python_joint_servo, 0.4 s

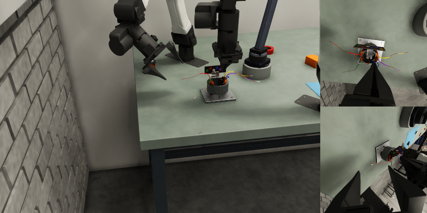R joints 17 21 95 75 46 -41, 306 -126 939, -34 62 -71, -67 37 64, 75. L joints 55 9 99 71 90 104, 210 7 951, 0 -1 -100, -75 66 0, 1. Camera 996 613 1400, -56 -65 -51, -74 67 -5
right.servo_j([0.289, 0.371, 1.664, 1.311, 0.806, -0.717])
right.gripper.move(0.075)
left.servo_j([0.966, 0.160, 1.734, 1.241, 1.565, 1.821])
left.gripper.move(0.001)

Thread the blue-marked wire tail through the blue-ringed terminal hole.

left.servo_j([0.958, 0.180, 1.726, 1.234, 1.565, 1.811])
left.gripper.move(0.000)
